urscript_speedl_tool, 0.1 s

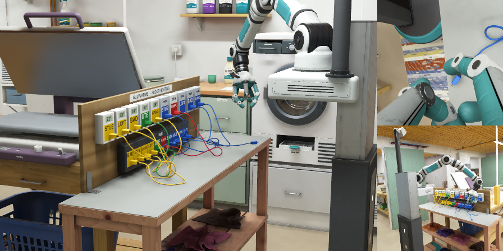R 253 380 2589, 11 89 -44, -4 44 90, 39, tips 0 28 100, 20 -6 147, 16 22 108, -16 22 108, -20 -6 146. Base. Camera 562, 0 18 98, 100 0 0

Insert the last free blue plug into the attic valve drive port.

speedl(in_tool([-0.047, 0.032, 0.036, -0.06, -0.28, -0.71]), a=5)
rq_move(193)
set_thumb([0.000, 0.000, 0.000])
set_index([0.000, 0.000, 0.000])
set_middle([0.000, 0.000, 0.000])
set_ring([0.000, 0.000, 0.000])
set_little([0.000, 0.000, 0.000])
set_base([0.000, 0.000, 0.00])
